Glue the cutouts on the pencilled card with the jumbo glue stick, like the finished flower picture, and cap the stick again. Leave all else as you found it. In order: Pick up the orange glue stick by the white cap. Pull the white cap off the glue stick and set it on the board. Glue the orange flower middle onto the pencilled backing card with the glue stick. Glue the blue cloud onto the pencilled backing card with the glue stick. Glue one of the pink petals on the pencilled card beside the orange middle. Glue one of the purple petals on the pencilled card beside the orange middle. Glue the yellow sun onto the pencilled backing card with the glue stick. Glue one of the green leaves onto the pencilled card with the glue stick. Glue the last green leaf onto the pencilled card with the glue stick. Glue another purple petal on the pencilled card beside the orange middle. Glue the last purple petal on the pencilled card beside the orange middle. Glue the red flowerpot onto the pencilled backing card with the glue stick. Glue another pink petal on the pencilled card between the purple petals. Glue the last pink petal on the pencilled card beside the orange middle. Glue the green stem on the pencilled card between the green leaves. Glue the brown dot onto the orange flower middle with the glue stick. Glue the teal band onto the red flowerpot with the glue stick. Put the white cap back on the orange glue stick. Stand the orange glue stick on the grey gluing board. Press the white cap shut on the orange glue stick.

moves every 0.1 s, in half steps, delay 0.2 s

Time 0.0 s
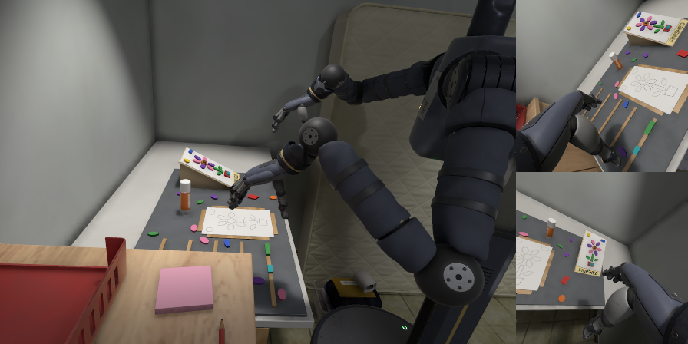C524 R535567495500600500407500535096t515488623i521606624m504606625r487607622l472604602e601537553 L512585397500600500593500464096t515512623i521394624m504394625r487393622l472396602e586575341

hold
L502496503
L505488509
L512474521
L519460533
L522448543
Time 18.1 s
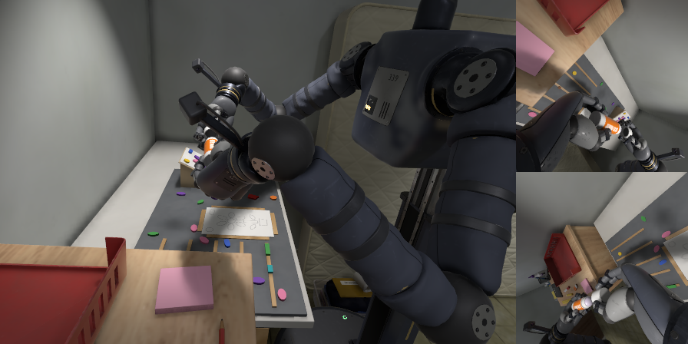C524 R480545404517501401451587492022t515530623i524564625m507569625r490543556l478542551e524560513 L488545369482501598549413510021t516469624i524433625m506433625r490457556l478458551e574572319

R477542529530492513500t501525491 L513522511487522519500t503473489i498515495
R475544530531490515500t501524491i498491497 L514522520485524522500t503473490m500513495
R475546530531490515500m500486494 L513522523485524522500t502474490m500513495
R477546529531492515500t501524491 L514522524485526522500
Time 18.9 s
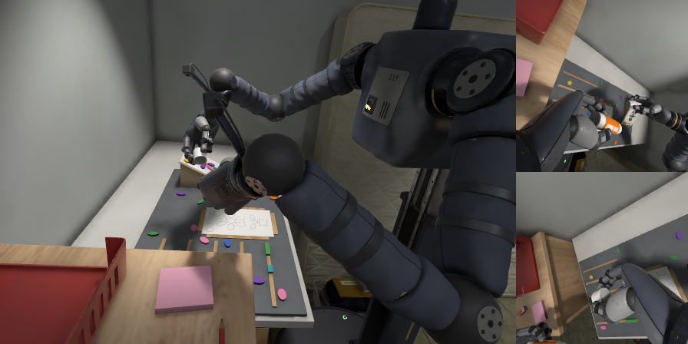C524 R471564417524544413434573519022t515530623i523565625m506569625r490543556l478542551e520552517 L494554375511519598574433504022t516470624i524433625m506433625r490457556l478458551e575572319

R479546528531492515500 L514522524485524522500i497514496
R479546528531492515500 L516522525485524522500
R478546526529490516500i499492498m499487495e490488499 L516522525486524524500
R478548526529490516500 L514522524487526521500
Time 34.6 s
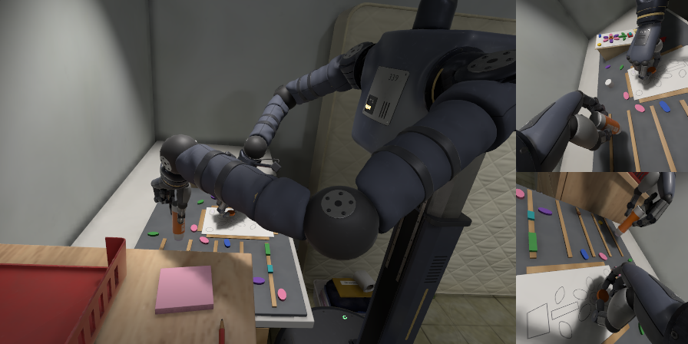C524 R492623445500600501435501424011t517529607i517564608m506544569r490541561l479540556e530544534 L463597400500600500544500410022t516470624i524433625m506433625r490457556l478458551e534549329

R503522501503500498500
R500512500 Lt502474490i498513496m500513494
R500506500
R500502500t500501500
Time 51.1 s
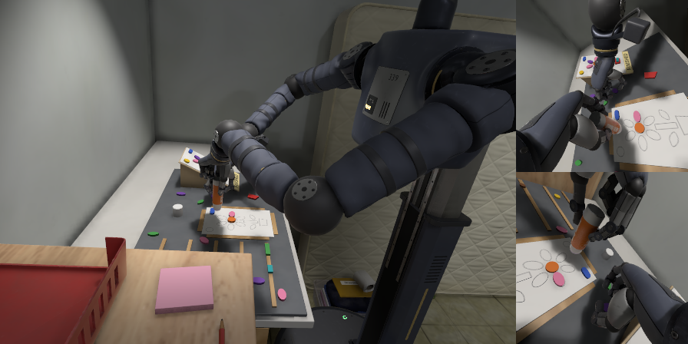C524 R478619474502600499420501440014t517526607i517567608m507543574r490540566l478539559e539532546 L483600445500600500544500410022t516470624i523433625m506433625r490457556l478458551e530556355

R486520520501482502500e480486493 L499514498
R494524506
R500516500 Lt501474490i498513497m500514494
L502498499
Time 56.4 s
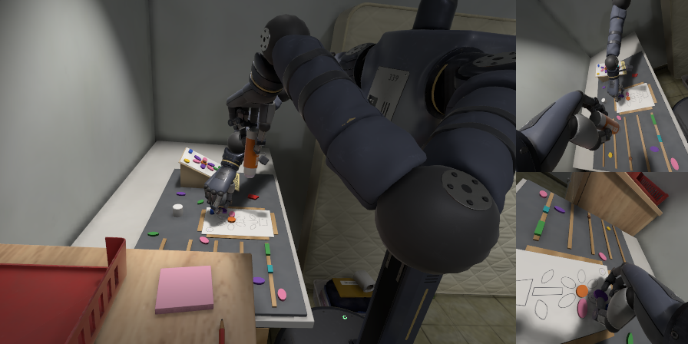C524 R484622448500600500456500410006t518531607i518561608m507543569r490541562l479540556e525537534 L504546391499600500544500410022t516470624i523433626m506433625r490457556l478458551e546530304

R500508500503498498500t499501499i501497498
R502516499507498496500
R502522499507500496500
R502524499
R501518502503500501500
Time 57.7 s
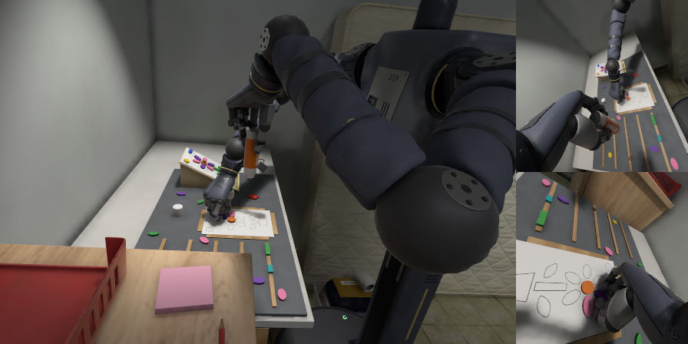C524 R485628448502600505457505410006t518531607i518561608m507543569r490541562l479540556e523540531 L504546391500600500544500410022t516470624i523433626m506433625r490457556l478458551e546530304

R500474496t500496500m500500503l500499502
R494466481m500500504r500499503l500499503
R489466460r500500502
R481478430m500500502r500500502
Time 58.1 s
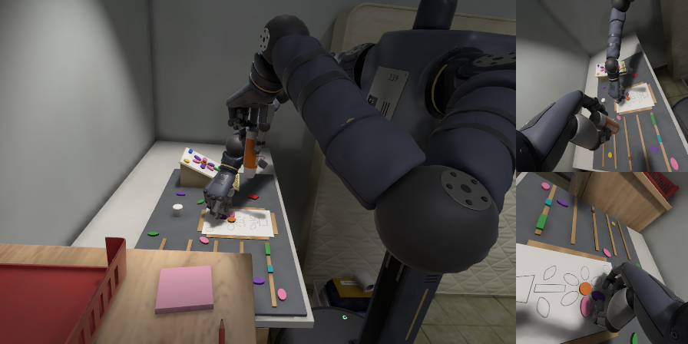C524 R485624448502600505456505410014t518526607i518567608m507543571r490541563l478540557e523538532 L504546392500600500544500410022t515470624i523433626m506433625r490457556l478458551e546530304

R474494405498500501500l501500501
R470500393e453526416
R470502393498500501500e454520411
R470500393497500502500
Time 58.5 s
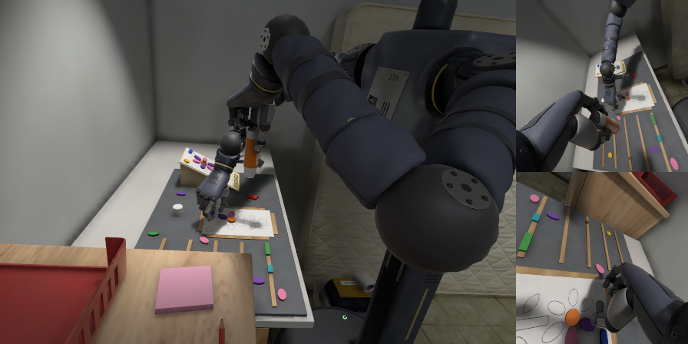C524 R480620434502600504457504410015t518526607i517568608m507543574r490540565l478539559e517541522 L504546392500600500544500410022t515470624i523433626m506433625r490457556l478458551e546530304

R471500395
R471500395
R470500393497500502500
R470500393
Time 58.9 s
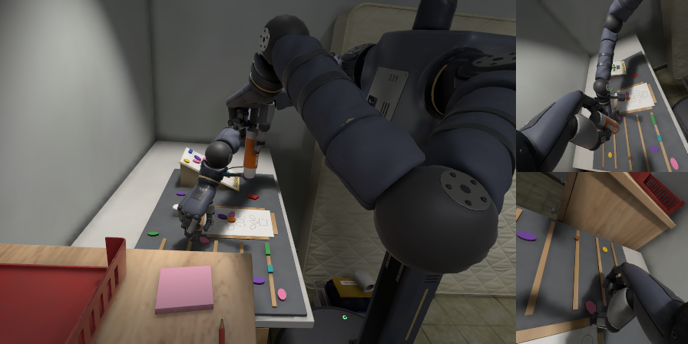C524 R473620410502600503456503410016t518526607i517568608m507543574r490540566l479539559e508546502 L504546391500600500544500410022t515470624i523433626m506433625r490457556l478458551e546530304

R471502395497500504500e491502390
R472502401e499498393
R475502415497502502500e507500402
R485510444
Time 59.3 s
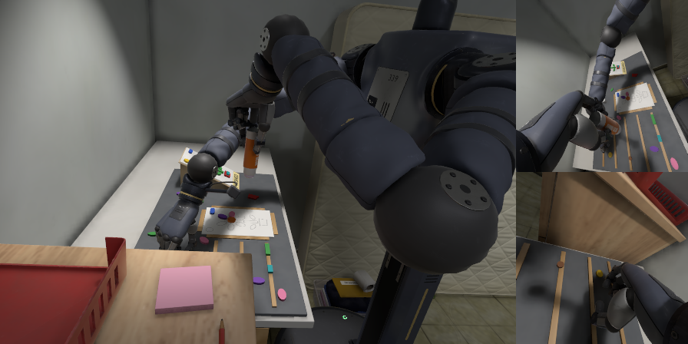C524 R467620386501600501457501410016t518526607i517568608m507543574r490540566l479539559e505548478 L504546391500600500544500410022t515470624i523433626m506433625r490457556l478458551e546530304

R492516474
R497512495
hold
hold
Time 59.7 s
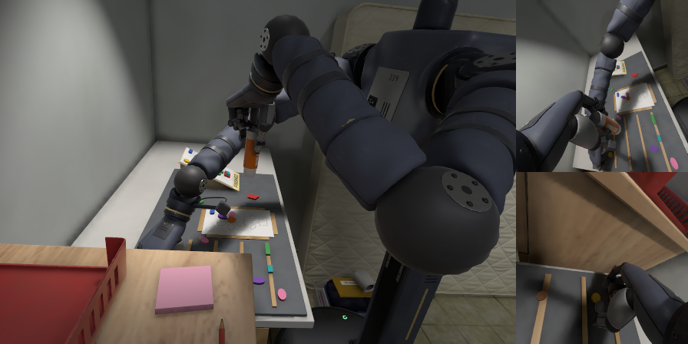C524 R463623372500600500456500410016t518526607i517568608m507543574r490540566l479539559e507548461 L504546391500600500544500410022t515470624i523433626m506433625r490457556l478458551e546530304

R500500500
hold
hold
hold
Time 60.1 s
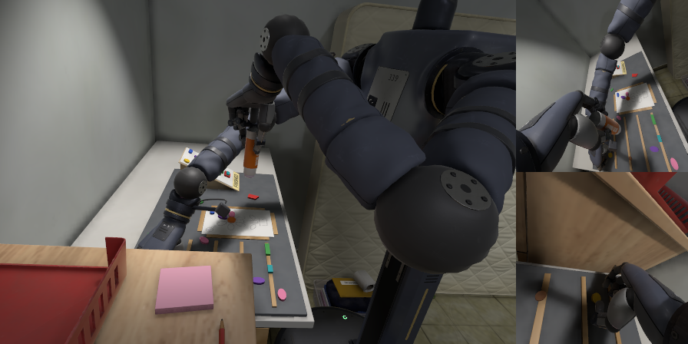C524 R463623373500600500456500410016t518526607i517568608m507543574r490540566l479539559e507548462 L504546391500600500544500410022t515470624i523433626m506433625r490457556l478458551e546530304

R498506501
R498514501
R500520500
R500522500
R500518500
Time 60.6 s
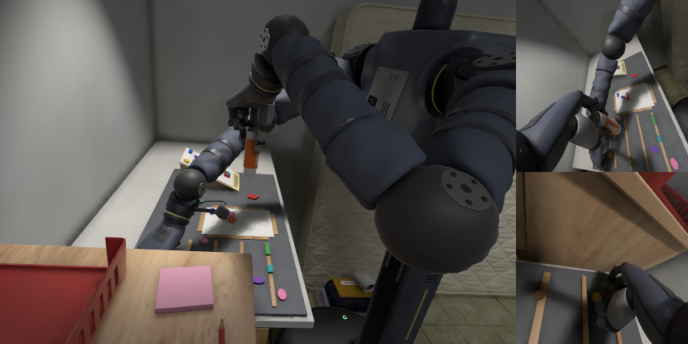C524 R463625373500600500456500410016t518526607i517568608m507543574r490540566l479539559e508550460 L504546391500600500544500410022t515470624i523433626m506433625r490457556l478458551e546530304

R500512500t500504500i500496500
R500506500t500505500i500495500
R500504500i500495500
Ri501495500
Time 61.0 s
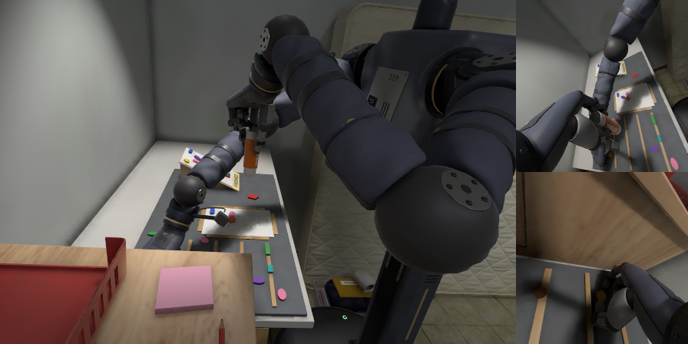C524 R463629373500600500456500410013t518527607i517567608m507543574r490540566l479539559e509551459 L504546391500600500544500410022t515470624i523433626m506433625r490457556l478458551e546530304

Rt500501500i501495500
Rt500498499i500499499
Rt500499499m500500498r500500498l500500499
Rt500503499i500498499m500500497r500500497l500500498
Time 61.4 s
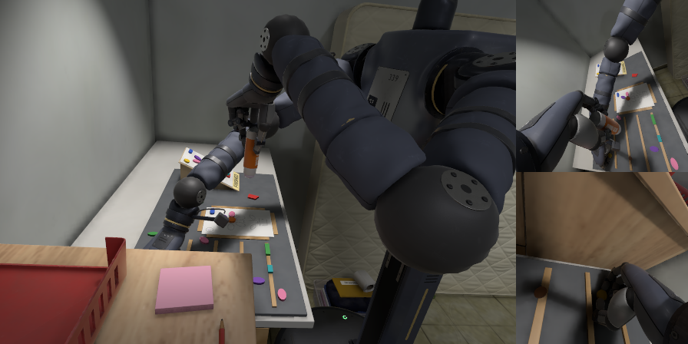C524 R462629373500600500456500410008t517530607i518562608m507543574r490540566l479539559e510551458 L504546391500600500544500410022t515470624i523433626m506433625r490457556l478458551e546530304

Rt500503500
Rm500500497r500501498l500501498 Lt503474490i498514496m501513495
Ri500497499r500501498l500501498
R500496500
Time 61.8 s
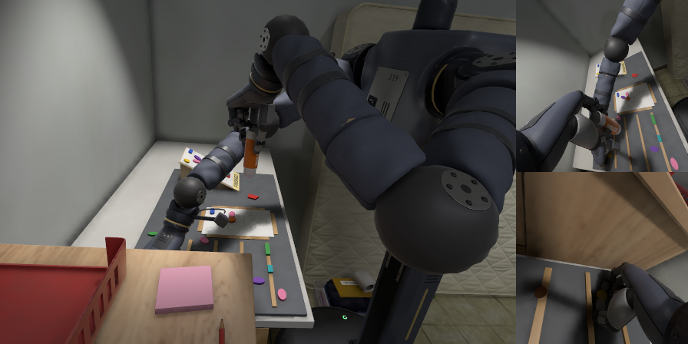C524 R463629373500600500456500410008t517530606i518562608m507543571r490540563l479539557e510551458 L504546391500600500544500410022t515470624i523433626m506433625r490457556l478458551e546530304

R500492500
R500488500
R501484502 Lm499512496
R501480502
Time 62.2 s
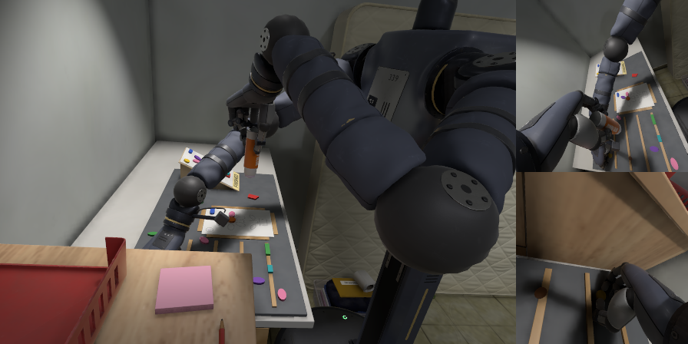C524 R463628373500600500456500410007t517530607i518561608m507543569r490541561l478540556e509551459 L504546391500600500544500410022t516470624i524433626m507433625r490457556l478458551e546530304

R500476504
R506474522500502500500
R512476546500506500500
R518486573500508500500e487494587
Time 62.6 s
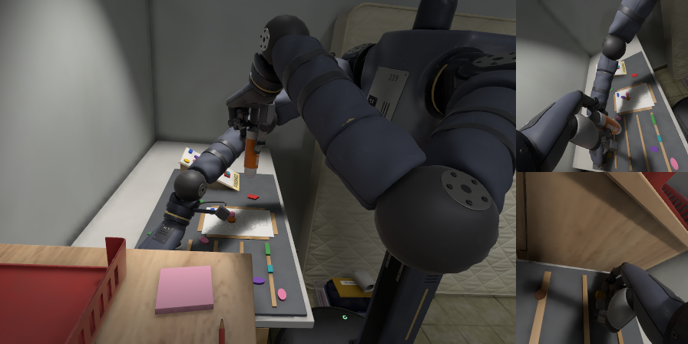C524 R463623373500600500456500410007t517530607i518561608m507543569r490541561l478540556e507549465 L504546391500600500544500410022t516470624i524433626m507433625r490457556l478458551e546530304

R521494589500512500500e494496600
R524498596500512500500
R526498595501512497500
R523498595501512497500
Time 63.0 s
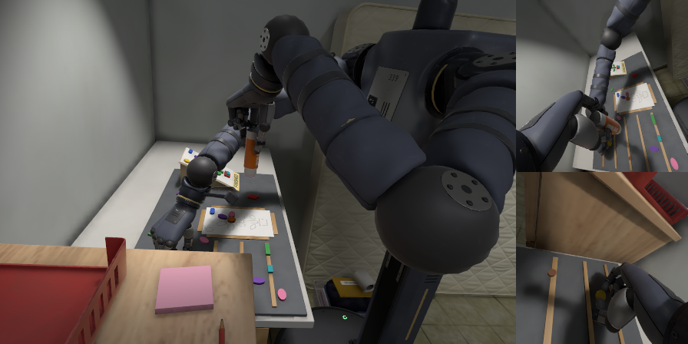C524 R466620388499600500450499413007t517530607i518561608m507543569r490541561l478540556e505548480 L504546391500600500544500410022t516470624i524433626m507433625r490457556l478458551e546530304

R524500596500512500500
R524500596500512500500
R525500594502512499500
R522500584502512499500e531486572
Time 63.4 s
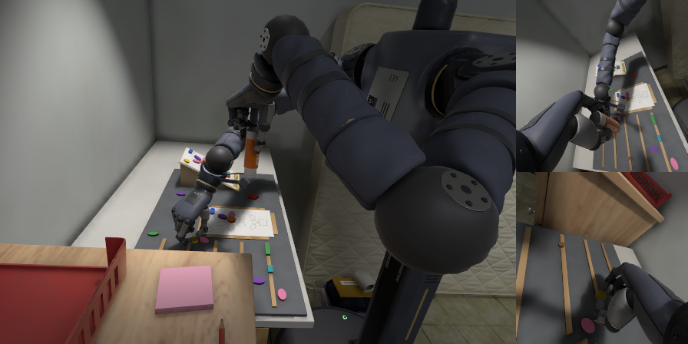C524 R472620409499600500442499419007t517530607i518561608m507543569r490541561l478540556e510549502 L504546391500600500544500410022t516470624i524433626m507433625r490457556l478458551e546530304

R517502571499510498500
R512508546
R506512522500502500500
hold
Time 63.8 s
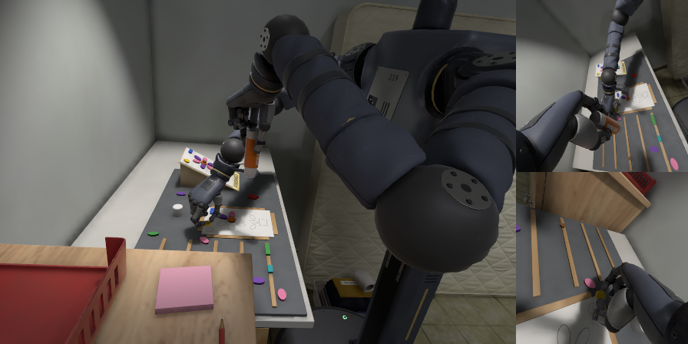C524 R476620428500600500435499424007t517530607i518561608m507543569r490541561l478540556e518547519 L504546392500600500544500410022t516470624i524433626m507433625r490457556l478458551e546530304

R500502500502500499500
hold
R500500500
hold
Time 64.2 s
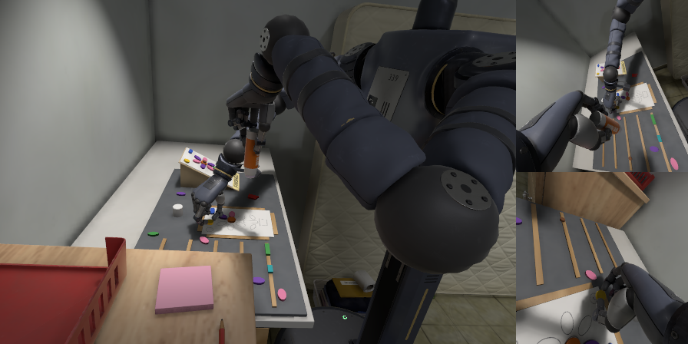C524 R477622431500600500434500425007t517530607i518561608m507543569r490541561l478540556e519547520 L504546391500600500544500410022t516470624i524433626m507433625r490457556l478458551e546530304

hold
R500508500503500498500
R500516500506500494500
R499520498506500494500
R500522500
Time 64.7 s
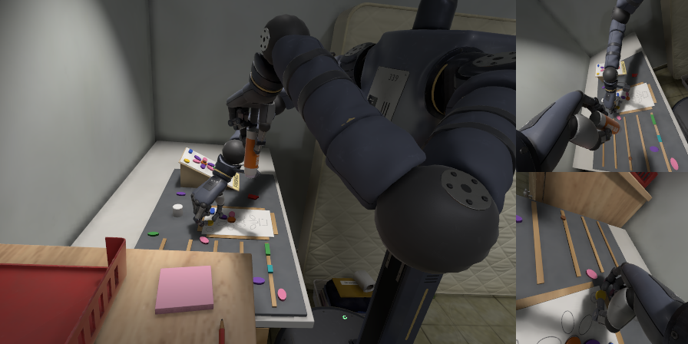C524 R477623431501600502434502425007t517530607i518561608m507543569r490541561l478540556e519547520 L504546392500600500544500410022t516470624i524433626m507433625r490457556l478458551e546530304

R502520499502500499500
R503514501
R500506500
Ri500498500
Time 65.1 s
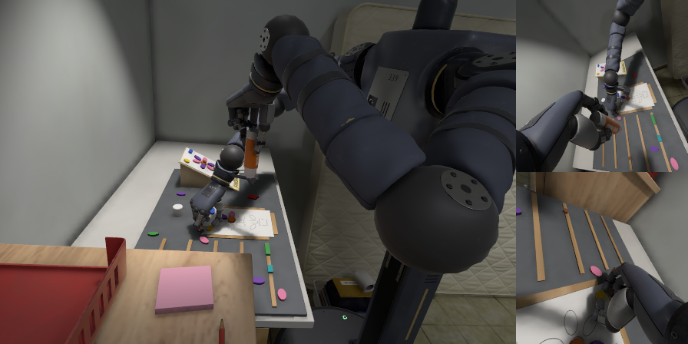C524 R477628431504600504434505425007t517530607i518561608m507543569r490541561l478540556e518549517 L504546392500600500544500410022t516470624i524433626m507433625r490457556l478458551e546530304

R500500500t500500499i500499500
R500498500t500499500i500501500
R500496500t500498500i500503500
R500494500t500499500i500501500 L501500502
R500486500t500497500i499505500m500500502r500500502l500500501 L501506511
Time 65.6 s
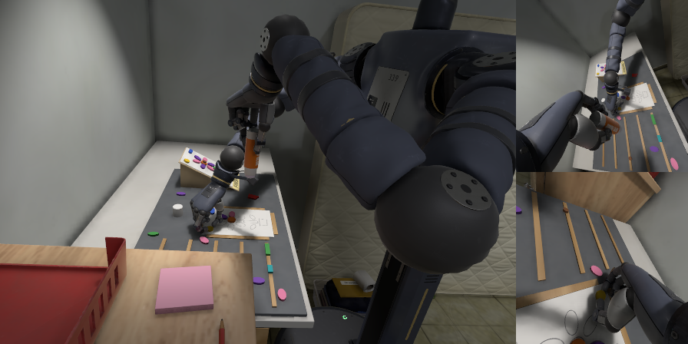C524 R477627431503600504434505425008t517530607i518562608m507543569r490541561l478540556e518549517 L504546391500600500544500410022t516470624i524433626m507433625r490457556l478458551e546530304

R497476499m500500503r500499503l500500502 L501518522
R482466496500496500500m500500504 L503536542
R465466490498490501500i500501500r500500502l500500502 L504550560
R436480481498482501500r500500502 L504560573
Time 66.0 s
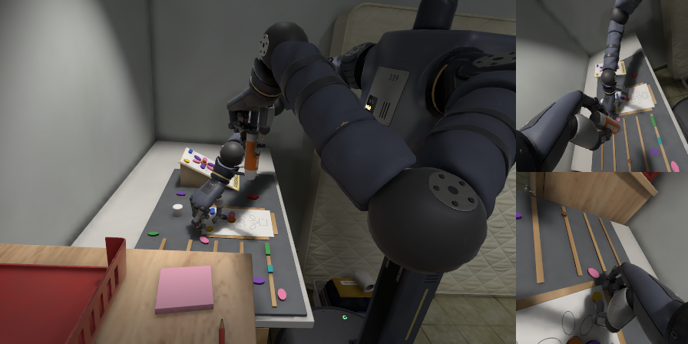C524 R477623430503600504435505424014t517527607i517567608m507543572r490541564l478540557e518548518 L504549395500600500544500410022t516470624i524433626m507433625r490457556l478458551e545531306

R412496474498476501500 L506568579
R397500468497474502500 L505570582
R396502469495472503500m499500501l501499501 L505570582
R404502472495474503500 L507568581
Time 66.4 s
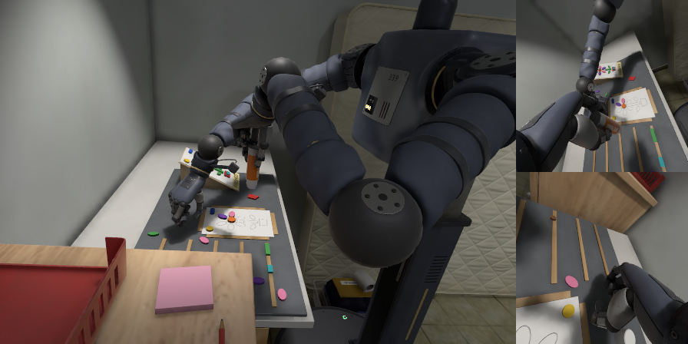C524 R458620425502600503449504414014t518526607i517567608m507543574r490540566l478540558e508541507 L506565414500600500544500410022t516470624i524433626m507433625r490457556l478458551e537542319

R420502476496476505500 L507568581t503474490m499513495
R450512485497484504500 L507570581
R476518495 L508570583
R491512500 L508570583
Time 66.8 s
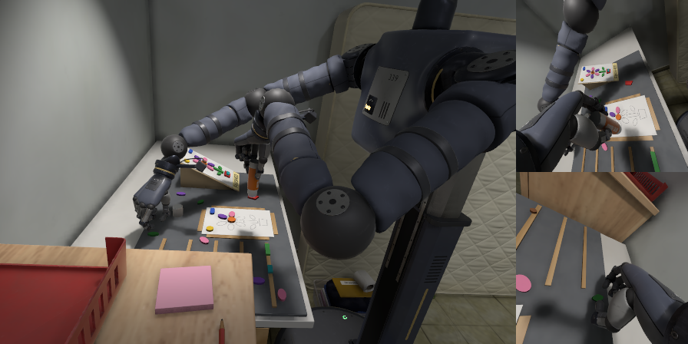C524 R441621419500600500464500407014t517526607i517567608m506543574r490540566l479539559e505545489 L507581432500600500544500410022t516470624i523433626m506433625r490457556l478458551e534552334

L507568581
R501500502 L504564569
L503556554
R500500500 L501544530
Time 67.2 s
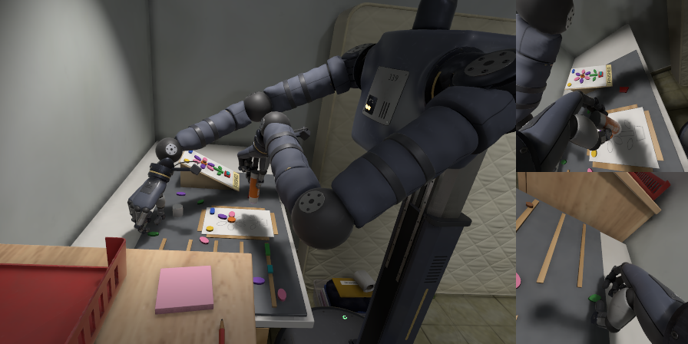C524 R439623419500600500464500407014t517526607i517567608m506543574r490540566l479539559e505546487 L508596449500600500544500410022t516470624i523433626m506433625r490457556l478458551e534560350

L500532509
L500516500
hold
hold
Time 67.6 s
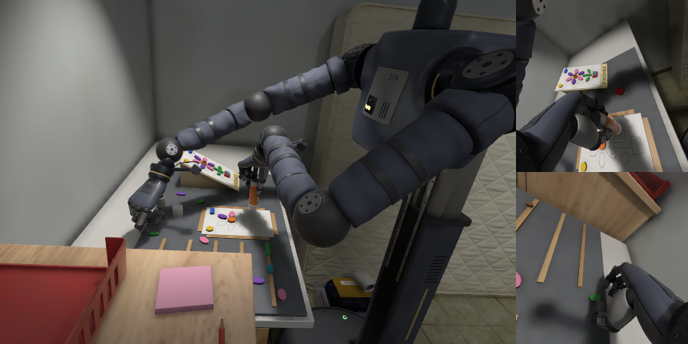C524 R439623419500600500464500407014t517526607i517567608m506543574r490540566l479539559e505546487 L508603453500600500544500410022t516470624i523433626m506433625r490457556l478458551e536563354

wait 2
R502512499 L500508500
R503526501500502500500 L499516498
R503528501 L501520497
R502520499t500505499i500496500 L499520498
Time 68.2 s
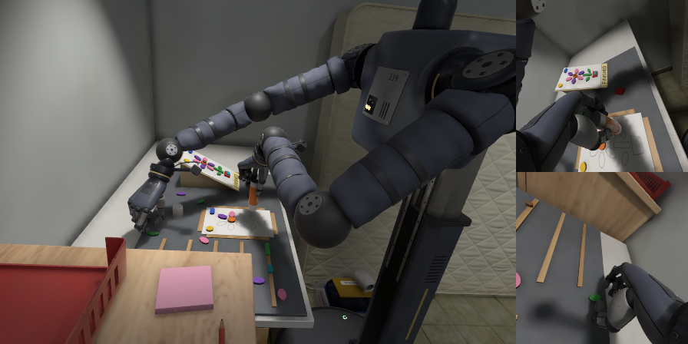C524 R439624419499600500464500407014t517526607i517567608m506543574r490540566l479539559e505547486 L508604453500600500544500410022t516470624i523433626m506433625r490457556l478458551e536563353

R500512500i500495500 L499516498
Rt500505500 L502512499
Ri501495500 L503506496
R502500499i501495500 L505504493
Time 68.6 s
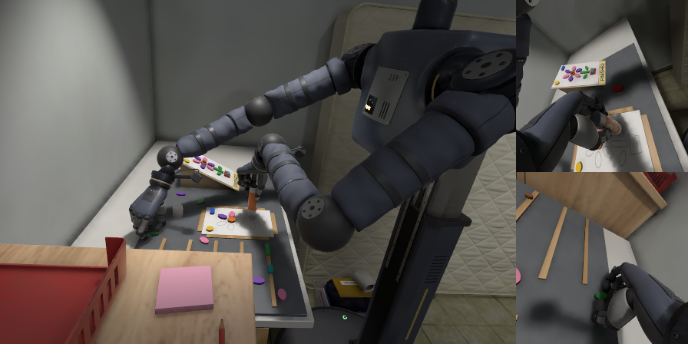C524 R440629420500600500463500407009t517530606i518564608m506543574r490540566l479539559e506549483 L508608453500600500544500410022t516470624i523433626m506433625r490457556l478458551e538565353

Rt500501500i501495500 L507504487
Rt500502500i500495500 L507502484e498496485
Rt500500499i500499499 L505492488
Ri500499498m500500498r500500498l500500498 L503480494
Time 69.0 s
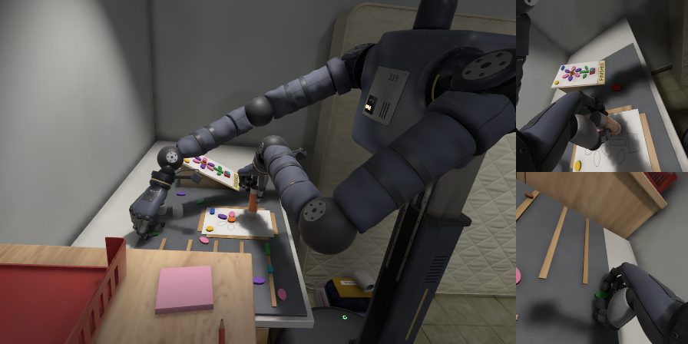C524 R440629419500600500463500407005t517532607i519560608m506543574r490540566l479539559e506549483 L509608452499600501544501410022t516470624i523433626m506433625r490457556l478458551e538565352

Rt500502498i500497498m501500497r500500497 L504464486
Rl500500497 L510460469
Rt500502500m500500497r500500497l500501498 L522470442
Rr500501498 L532482418
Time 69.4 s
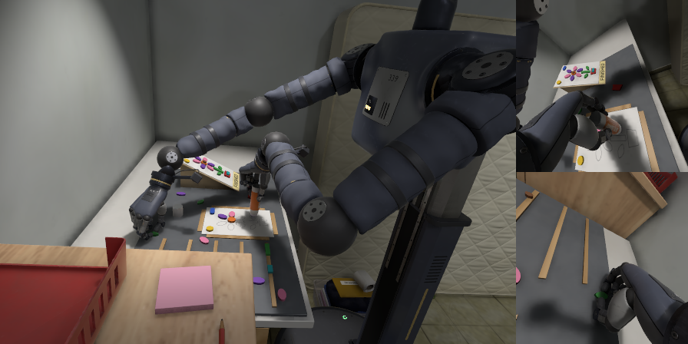C524 R440629419500600500463500407004t517532606i518559607m506543573r490540564l479539558e506549484 L510604449499600500544501410022t516470624i523433626m506433625r490457556l478458551e537563349

R500496500 L534488405
R500494500m500500499 L535490402
R500488500 L533490412
R500484500e494484510 L529490424
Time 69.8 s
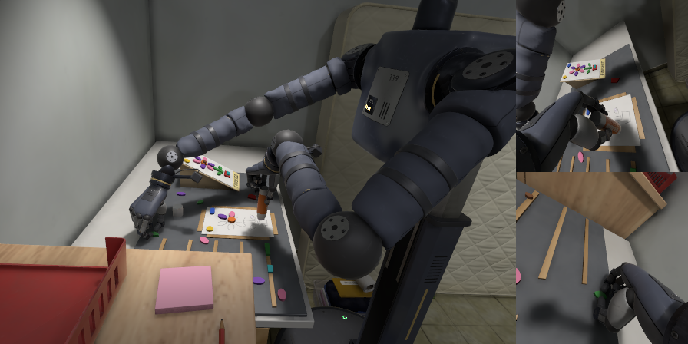C524 R440628419500600500463500407003t517533606i518558608m506543570r490541562l479540556e506549484 L516599433499600500544501410022t516470624i523433626m506433625r490457556l478458551e542561333

R501478502 L520492445t501474490
R505476504500502500500 L512496468
R524476514500508500500 L505500488
R550480527500514500500 L501500497
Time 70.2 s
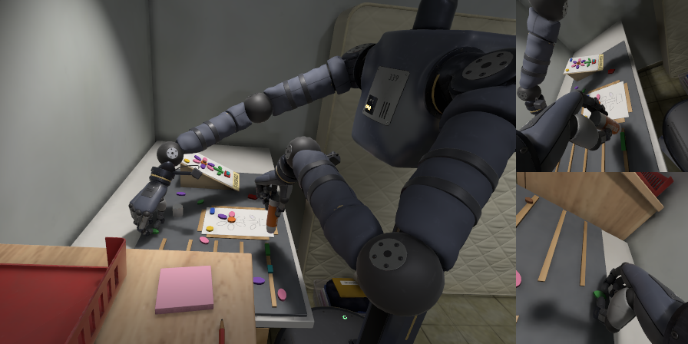C524 R440625419499600500463500407003t517533607i518558608m506543569r490541562l479540556e505546486 L522597416499600500544501410022t516470624i523433626m506433625r490457556l478458551e552557316

R574490538499520498500
R591496543499526498500
R598498544499528498500
R597498542499528498500
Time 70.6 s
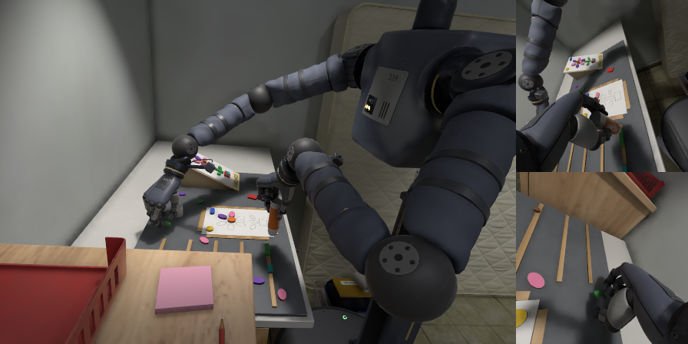C524 R450621425499600500454500411003t517533607i518558608m506543569r490541562l479540556e506541503 L523597414500600500544500410022t516470624i523433626m506433625r490457556l478458551e553556315

R595498543499528498500
R593498544499526498500
R592498545500526500500
R592498545500528500500
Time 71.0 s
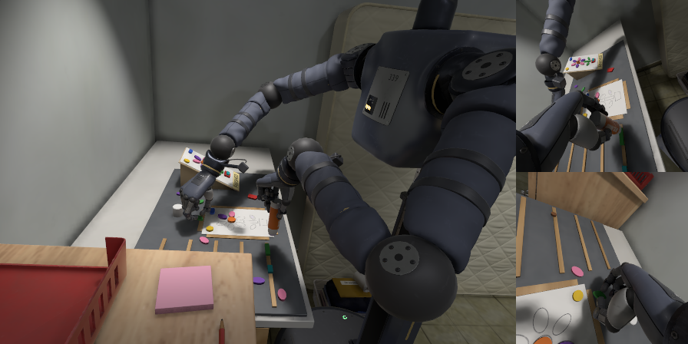C524 R474621436500600500434500425003t517533607i518558608m506543569r490541562l479540556e521544525 L523597414500600500544500410022t516470624i523433626m506433625r490457556l478458551e553556315

R593498544500528500500
R592500545502526499500e557504544
R583502541502524499500e549500534
R571502533500522500500e543500528
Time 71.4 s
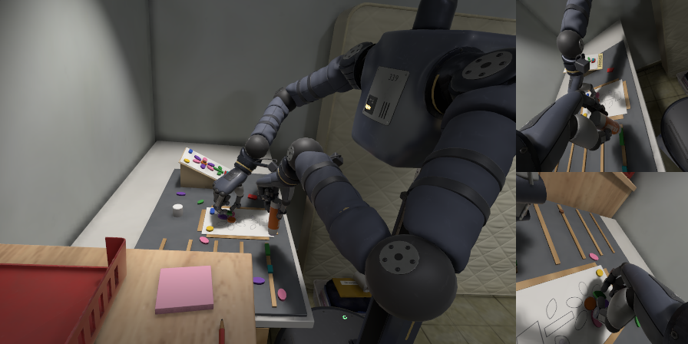C524 R492620445499600500422499438003t517533607i518558608m506543569r490541562l479540556e532547534 L523597414500600500544500410022t516470624i523433626m506433625r490457556l478458551e553556315

R547508522500514500500
R523514512
R508510502501502497500
hold
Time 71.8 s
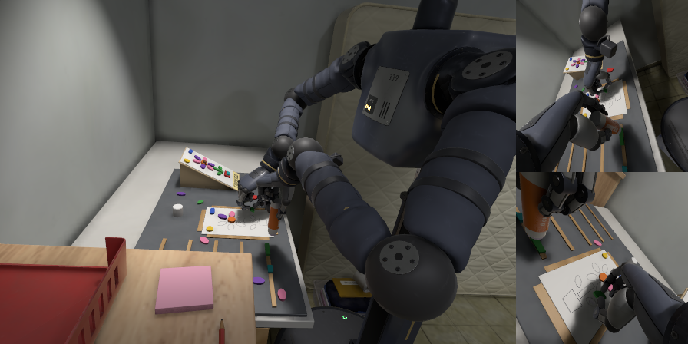C524 R507621452499600500413499451003t517533607i518558608m506543569r490541562l479540556e542547541 L523597414500600500544500410022t516470624i523433626m506433625r490457556l478458551e553556315

R500500500
hold
hold
hold
